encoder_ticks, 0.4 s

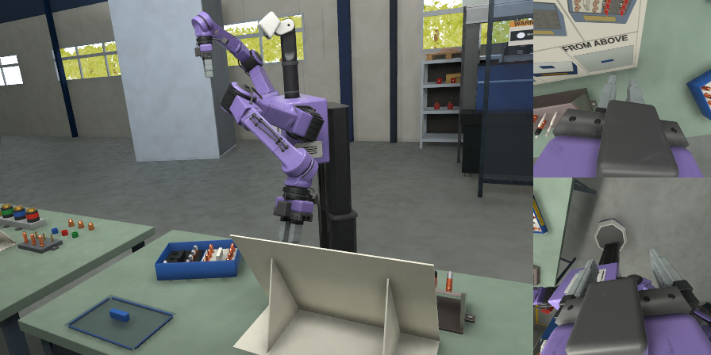R joints 170 41 55 88 35 -159 112, 353 -234 1441, 0 0 -100, 0 -100 0, 94. L joints 118 15 -74 110 113 -67 -81, 268 676 1016, 28 23 -93, 50 -86 -6, 23. Torso joints 833. Base. Camera 481 1618 1478, -17 -95 -27, -98 20 -8
3980,2509,2675,3049,2441,243,3317,94,3390,2224,1209,3299,3332,1281,1127,23,833,0,0,2048

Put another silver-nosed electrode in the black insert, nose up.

3979,2511,2677,3052,2438,245,3318,94,3440,2403,1110,3294,3392,1225,1037,20,834,0,0,2048
